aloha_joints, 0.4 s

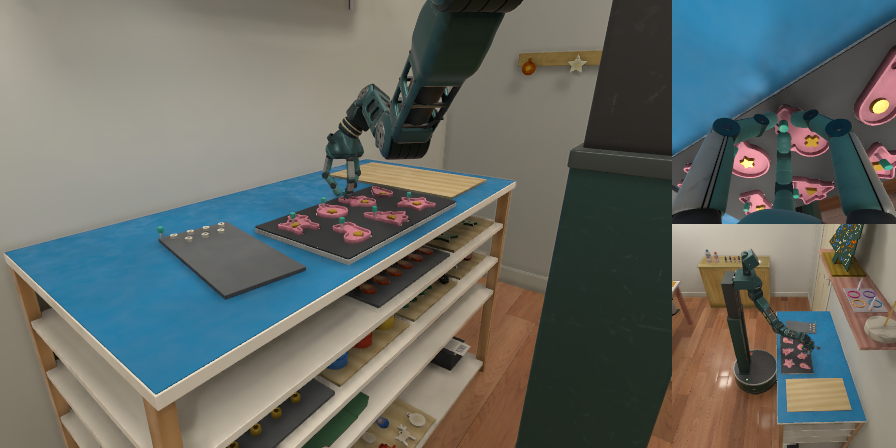R joints 41 42 65 37 -91 117, 529 -307 823, 0 0 -100, -88 -48 0, 19, tips 0 -18 152, 16 9 153, -15 9 152. Torso joints 602. Base. Camera -139 509 1115, 61 -71 -34, -76 -65 -1
[0.722, 0.740, 1.141, 0.648, -1.595, 2.034, 0.13, 0.000, -0.018, 0.152, 0.016, 0.009, 0.153, -0.015, 0.009, 0.152, 0.602, 0.000, 0.000, 0.000]

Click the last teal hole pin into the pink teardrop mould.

[0.699, 0.753, 1.254, 0.646, -1.682, 2.127, 0.13, 0.000, -0.018, 0.152, 0.015, 0.009, 0.153, -0.016, 0.009, 0.152, 0.602, 0.000, 0.000, 0.000]
